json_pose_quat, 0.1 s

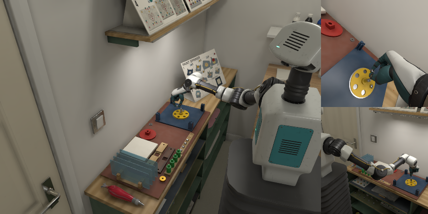R 490 -595 101, 0 1 -100, 100 -5 0, 4, tips 16 32 124, 16 59 126, 7 44 67, -10 42 60, -22 40 54. Base. Camera 192 762 970, 24 -81 -54, -96 -28 -1
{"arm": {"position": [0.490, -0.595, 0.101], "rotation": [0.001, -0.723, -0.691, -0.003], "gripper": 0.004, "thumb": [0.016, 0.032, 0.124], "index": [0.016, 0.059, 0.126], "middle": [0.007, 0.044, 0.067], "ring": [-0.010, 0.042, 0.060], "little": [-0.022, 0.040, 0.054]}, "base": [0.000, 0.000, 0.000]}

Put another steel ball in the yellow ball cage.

{"arm": {"position": [0.494, -0.620, 0.091], "rotation": [-0.001, -0.724, -0.690, -0.001], "gripper": 0.000, "thumb": [0.017, 0.038, 0.123], "index": [0.017, 0.053, 0.124], "little": [-0.021, 0.040, 0.054]}}
